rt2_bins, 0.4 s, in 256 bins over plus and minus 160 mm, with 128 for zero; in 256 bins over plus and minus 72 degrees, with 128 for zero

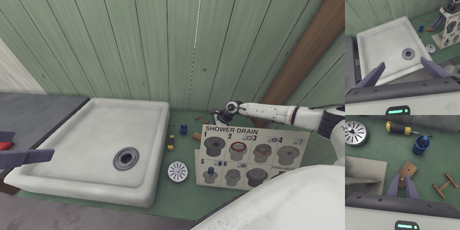R 464 -400 44, 19 32 -93, 86 -51 0, 22. L 410 202 405, 42 -41 -81, -70 -71 -1, 128. Base. Head -25 42. Camera 146 -35 621, 68 -31 -67, -42 -91 0

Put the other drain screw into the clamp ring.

0 128 128 128 128 128 128 255 128 128 128 128 128 128 0 128 128 128 128 128
